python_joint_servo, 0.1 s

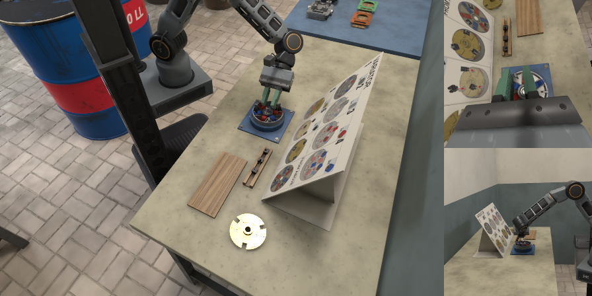R joints 57 27 101 120 -70 122, 186 -469 107, -68 -44 -58, -54 84 0, 20. Torso joints 346. Base. Camera -248 -947 706, 28 54 -79, 85 -53 -5
arm.servo_j([0.989, 0.469, 1.759, 2.091, -1.214, 2.136])
arm.gripper.move(0.020)
torso.move(0.346)
base.move(0.000, 0.000, 0.000)

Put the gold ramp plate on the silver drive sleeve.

arm.servo_j([1.100, 0.468, 1.772, 1.998, -1.091, 2.085])
arm.gripper.move(0.045)
